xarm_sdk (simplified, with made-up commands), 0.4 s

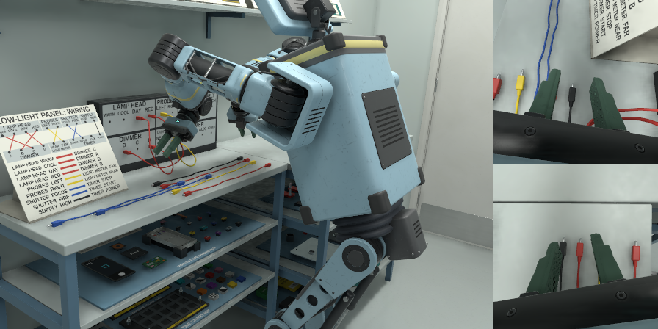R 457 -191 965, 16 -59 -79, -97 -25 -1, 36. L 492 226 962, 6 74 -67, 100 -8 0, 36. Base. Camera -549 1256 1338, 55 -79 -27, -81 -58 5
right.set_servo_cartesian([457.3, -190.8, 965.4, -179.2, -38.1, -75.9])
right.set_gripper_position(276)
left.set_servo_cartesian([492.1, 226.4, 961.9, 179.8, -47.9, 85.5])
left.set_gripper_position(276)
base.move(0.0, 0.0, 0.0)

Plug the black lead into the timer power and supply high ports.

right.set_servo_cartesian([494.5, -189.8, 908.9, -178.7, -38.2, -89.0])
left.set_servo_cartesian([502.1, 226.0, 903.0, 180.0, -48.1, 89.8])
base.move(0.0, -0.1, 0.0)
